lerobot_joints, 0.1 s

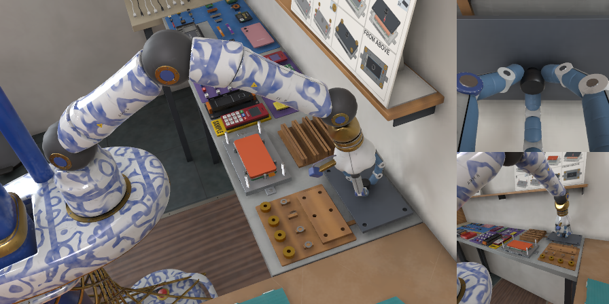R joints 32 49 10 78 -4 40 -77, 623 -258 892, 25 -4 -97, 58 80 12, 21, tips 0 -19 147, 16 10 147, -16 9 146. Torso joints 541. Base. Camera 189 -841 1695, 18 72 -68, 91 -38 -17
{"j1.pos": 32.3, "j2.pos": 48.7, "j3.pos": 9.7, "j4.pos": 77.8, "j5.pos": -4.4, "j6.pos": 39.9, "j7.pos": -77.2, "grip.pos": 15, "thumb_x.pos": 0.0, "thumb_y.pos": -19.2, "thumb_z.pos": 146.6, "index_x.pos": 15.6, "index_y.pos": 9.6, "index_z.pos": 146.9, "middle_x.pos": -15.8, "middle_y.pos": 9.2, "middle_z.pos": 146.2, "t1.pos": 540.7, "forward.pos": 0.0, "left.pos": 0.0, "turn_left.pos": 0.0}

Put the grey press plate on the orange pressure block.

{"j1.pos": 32.6, "j2.pos": 43.7, "j3.pos": 10.1, "j4.pos": 82.9, "j5.pos": -4.1, "j6.pos": 39.7, "j7.pos": -76.7, "grip.pos": 5, "thumb_x.pos": 0.0, "thumb_y.pos": -7.2, "thumb_z.pos": 141.6, "index_x.pos": 1.1, "index_y.pos": 0.2, "index_z.pos": 139.3, "middle_x.pos": -2.8, "middle_y.pos": 2.2, "middle_z.pos": 139.2, "t1.pos": 540.9, "forward.pos": 0.0, "left.pos": 0.0, "turn_left.pos": 0.0}
